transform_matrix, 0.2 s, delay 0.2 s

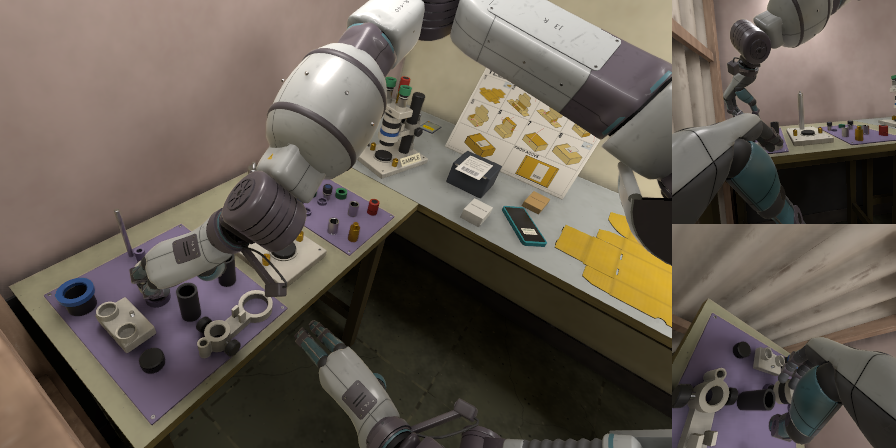R 749 50 109, 35 -36 -87, 71 71 0, 53, tips 21 22 153, 34 95 154, 9 95 154. L 458 18 31, 32 -60 -73, -89 9 -46, 119, tips 21 14 152, 30 -130 154, 6 -130 154. Base. Camera 402 366 636, 22 -72 -65, -91 -39 13
right matrix: -0.614 0.707 0.352 0.749 0.610 0.707 -0.357 0.050 -0.501 -0.005 -0.865 0.109; gripper: 0.053; thumb: 0.021 0.022 0.153; index: 0.034 0.095 0.154; middle: 0.009 0.095 0.154
left matrix: -0.338 -0.886 0.319 0.458 -0.796 0.088 -0.599 0.018 0.502 -0.456 -0.735 0.031; gripper: 0.119; thumb: 0.021 0.014 0.152; index: 0.030 -0.130 0.154; middle: 0.006 -0.130 0.154
base: 0.000 0.000 0.000

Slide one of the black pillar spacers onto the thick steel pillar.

right matrix: -0.613 0.708 0.351 0.749 0.611 0.707 -0.357 0.051 -0.501 -0.005 -0.865 0.090; thumb: 0.022 0.022 0.153
left matrix: -0.338 -0.885 0.319 0.458 -0.796 0.088 -0.599 0.018 0.502 -0.456 -0.735 0.031; thumb: 0.021 0.013 0.152
